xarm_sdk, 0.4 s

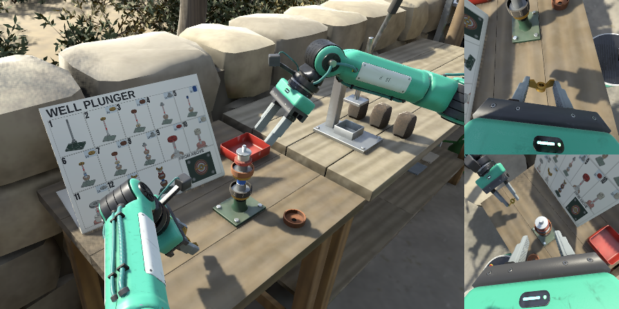R 681 170 226, 16 54 -83, 96 -28 0, 56. L 618 409 61, 14 -60 -79, -98 4 -20, 50. Camera 87 671 654, 69 -48 -54, -54 -84 5
right.set_servo_cartesian([680.9, 169.6, 226.4, 179.9, -34.3, 73.7])
right.set_gripper_position(430)
left.set_servo_cartesian([617.6, 408.7, 60.5, -165.9, -35.3, -100.5])
left.set_gripper_position(384)

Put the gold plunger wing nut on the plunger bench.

right.set_servo_cartesian([680.8, 169.6, 226.3, 179.9, -34.4, 73.6])
left.set_servo_cartesian([618.6, 393.9, 54.3, -170.6, -58.5, -90.2])
left.set_gripper_position(283)
